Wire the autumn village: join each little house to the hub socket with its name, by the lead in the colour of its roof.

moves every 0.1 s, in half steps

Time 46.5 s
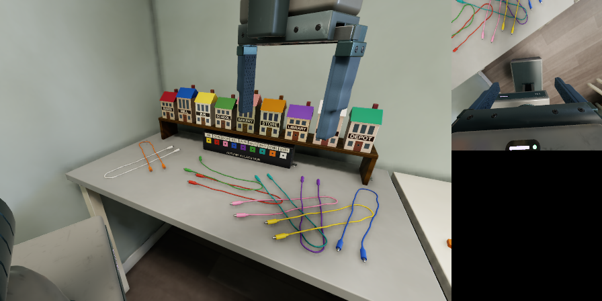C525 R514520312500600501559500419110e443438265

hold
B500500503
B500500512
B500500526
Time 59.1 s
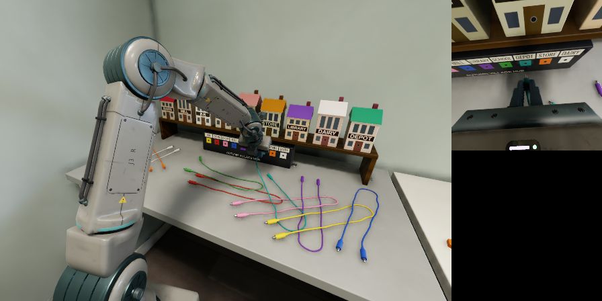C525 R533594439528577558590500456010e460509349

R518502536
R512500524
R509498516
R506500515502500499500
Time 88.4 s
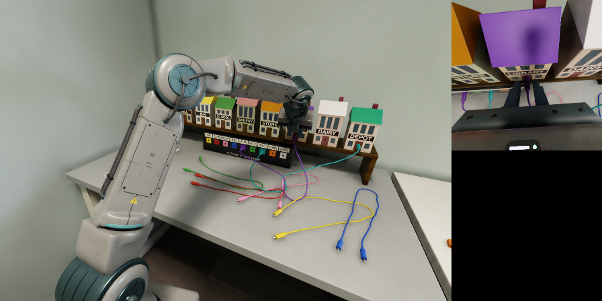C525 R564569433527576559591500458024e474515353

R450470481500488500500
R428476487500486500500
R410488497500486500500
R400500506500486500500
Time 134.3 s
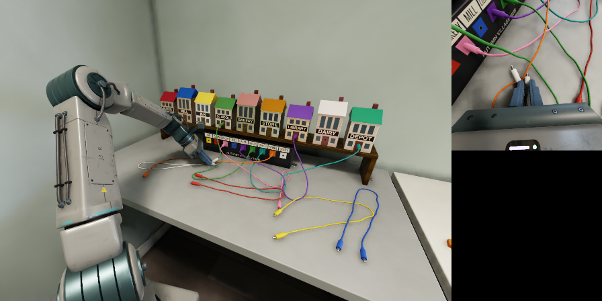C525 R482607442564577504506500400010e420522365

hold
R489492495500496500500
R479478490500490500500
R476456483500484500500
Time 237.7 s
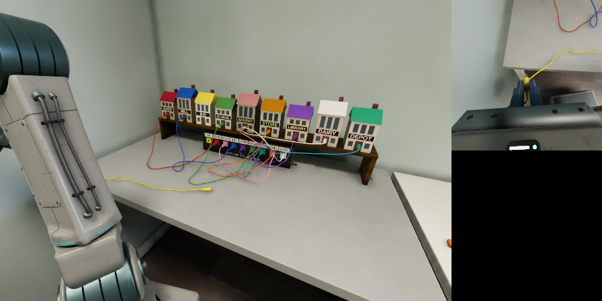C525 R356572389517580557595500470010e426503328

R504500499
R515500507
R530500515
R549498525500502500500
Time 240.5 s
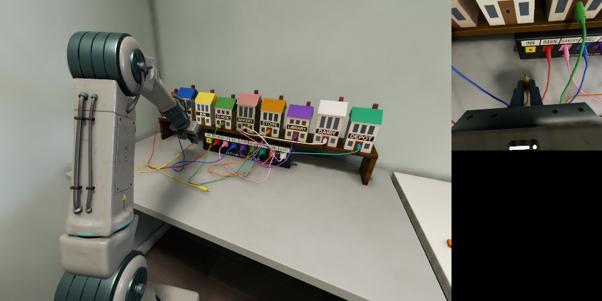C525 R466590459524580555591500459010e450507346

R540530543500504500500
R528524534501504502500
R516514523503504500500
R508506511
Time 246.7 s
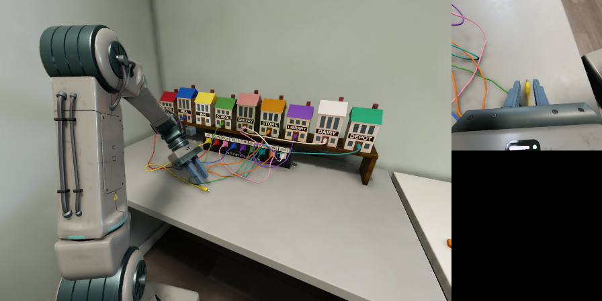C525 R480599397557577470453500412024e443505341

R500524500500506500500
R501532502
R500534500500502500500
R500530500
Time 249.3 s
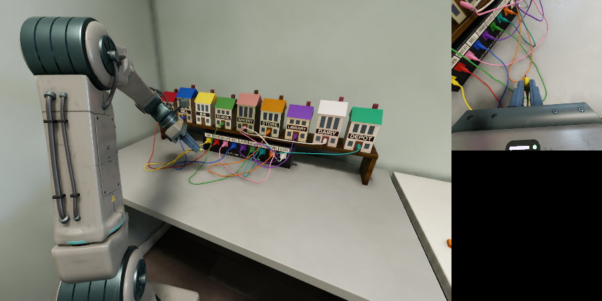C525 R472580422563577509514499401010e442503335

R482474566501464502500
R484478567501464502500
R484480567502464499500
R485480569502464499500
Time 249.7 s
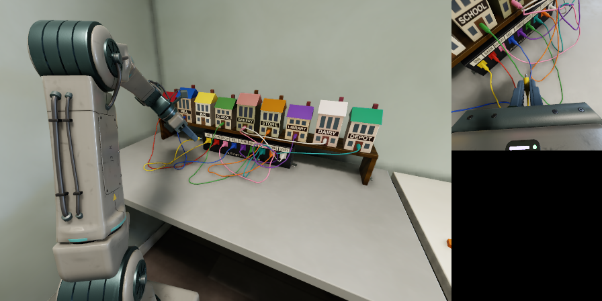C525 R468575437558577525540500408010e442504338

R485480569500462500500
R486484568500462500500
R488486570501464502500
R489488571501464502500
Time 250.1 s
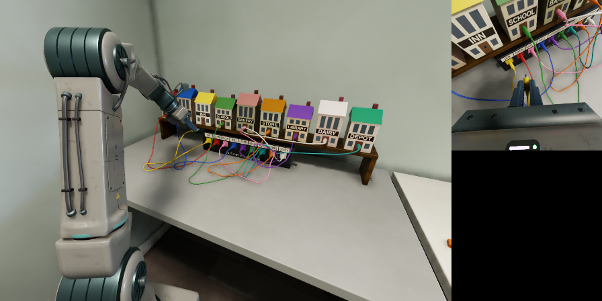C525 R466572452549577540564500423010e443505342

R491490572500464500500
R494494572502464499500
R498498570500462500500
R504502565500464500500
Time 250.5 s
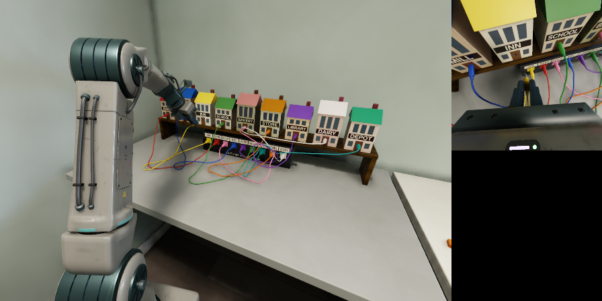C525 R465571467536577552582500443010e446508349

R508504550501470502500
R509506530501476502500
R506502513502486499500
hold
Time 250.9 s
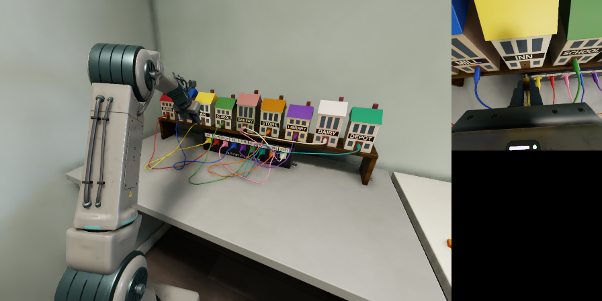C525 R466572474528577558590500456010e450510353

R497500500500500500500
hold
R501500502
R508500511
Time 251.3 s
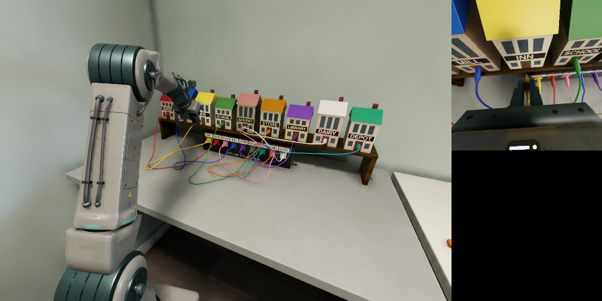C525 R466572474528577557590500456010e450510353

R513500522498500501500
R513500525e516514523
R511500519
R509498516
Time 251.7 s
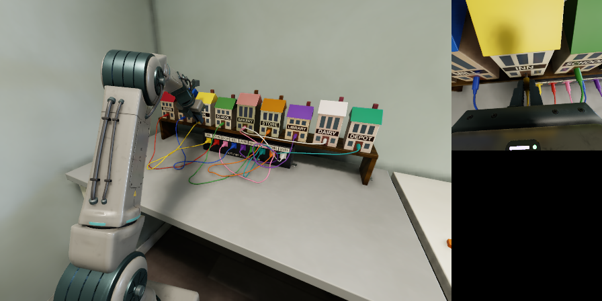C525 R469572478528578557590500456010e453513358

R507500517502500499500
R509500520504500499500
R514502524
R514502524
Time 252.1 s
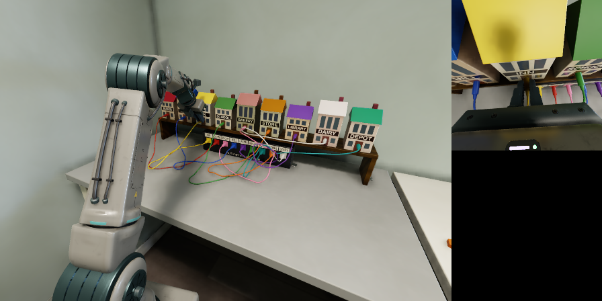C525 R470572481527578557590501456010e454515360

R513502518
hold
hold
R505500507503500498500
R499500498502500499500
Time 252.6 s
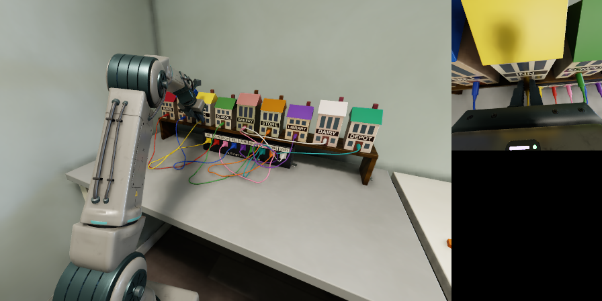C525 R470572481527578557590501456010e454515360

hold
R500500497
R499500498
hold
R499500498500500500516
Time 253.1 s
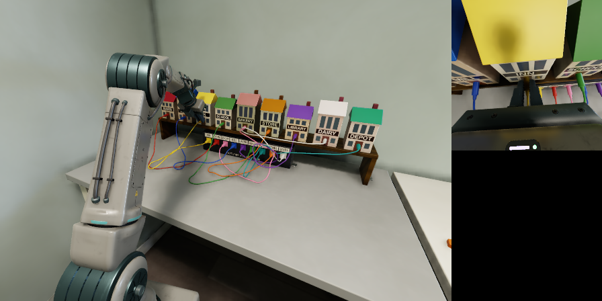C525 R470572481528577557590501456010e454514360

hold
hold
hold
R499498498
R495488493
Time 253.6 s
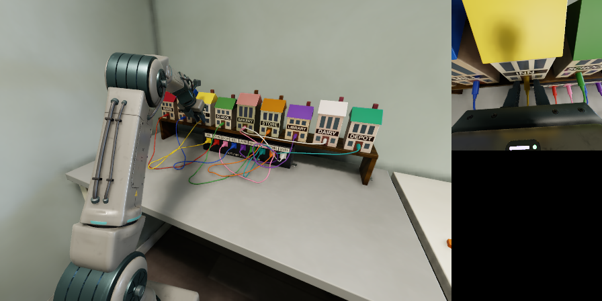C525 R470572480527577557590501456026e453514359

R491478484
R487462470
R480450458
R473438448
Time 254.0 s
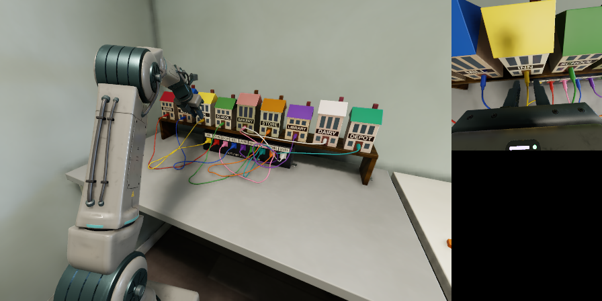C525 R467564475527577558590501456026e452510353

R470434440
R470434436
R471438437
R474446445
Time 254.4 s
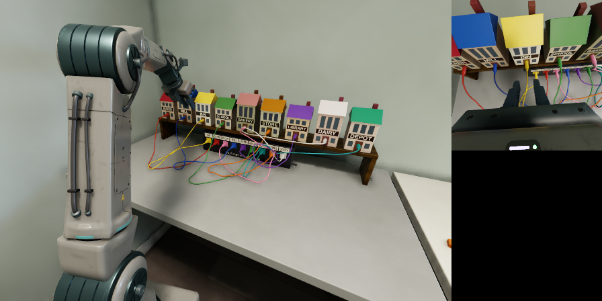C525 R460550461527577558590501456026e449504339

R479458456
R485472469
R491482480
hold
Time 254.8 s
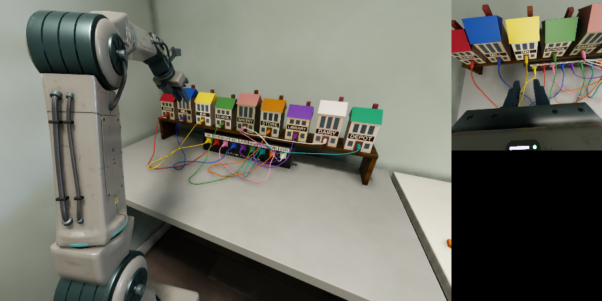C525 R456543454527577557590501456026e447502332

R499498498
hold
hold
hold
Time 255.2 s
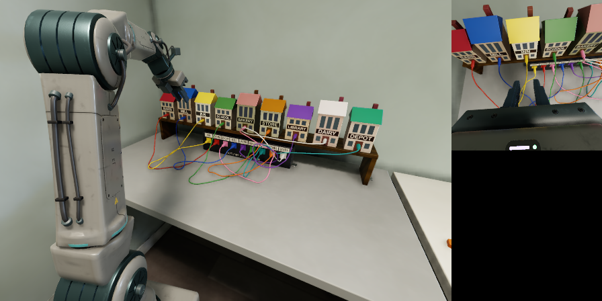C525 R456543453527577557590501456026e447502332

hold
hold
hold
hold
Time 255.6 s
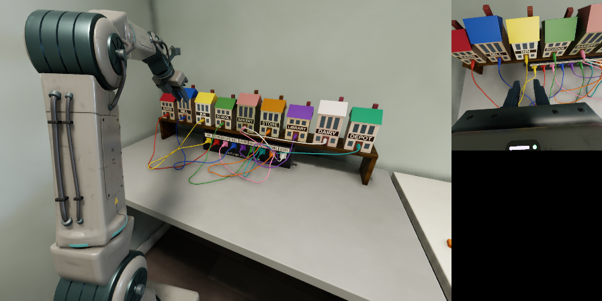C525 R456543453527577557590501456026e447502332

done
